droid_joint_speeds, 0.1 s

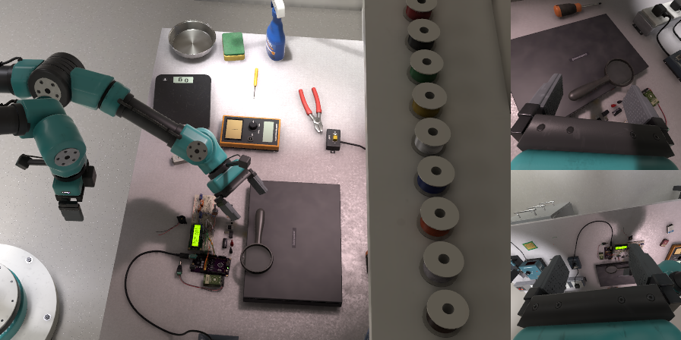R joints -19 22 101 -21 65 30, 571 -185 367, 0 0 -100, 0 100 0, 94. L joints -13 75 41 29 19 122, 933 -36 126, 66 -54 -53, -63 -78 0, 94. Camera 948 -1023 1694, 0 57 -82, 100 3 2

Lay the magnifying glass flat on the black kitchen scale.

[0.00, 0.01, -0.01, 0.00, 0.00, 0.00, 0.00, 0.03, 0.14, -0.21, 0.09, 0.07, -0.13, 0.00]
